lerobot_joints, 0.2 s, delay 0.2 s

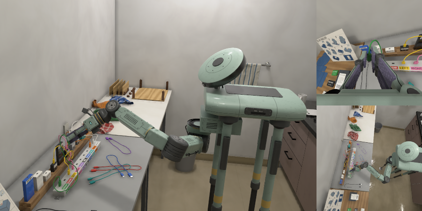R joints -77 105 71 105 -61 -72 151, 831 257 1111, 77 36 -53, 12 -89 -43, 11. Torso joints 619. Base. Camera 281 1556 1734, 10 -94 -31, -99 -12 4
{"j1.pos": -77.4, "j2.pos": 105.1, "j3.pos": 70.5, "j4.pos": 105.3, "j5.pos": -61.0, "j6.pos": -72.2, "j7.pos": 150.7, "grip.pos": 9, "t1.pos": 618.8, "forward.pos": 0.0, "left.pos": 0.0, "turn_left.pos": 0.0}

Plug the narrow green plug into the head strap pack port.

{"j1.pos": -74.6, "j2.pos": 95.2, "j3.pos": 74.6, "j4.pos": 95.5, "j5.pos": -50.1, "j6.pos": -46.7, "j7.pos": 158.2, "grip.pos": 0, "t1.pos": 618.9, "forward.pos": 0.0, "left.pos": -0.1, "turn_left.pos": 0.0}
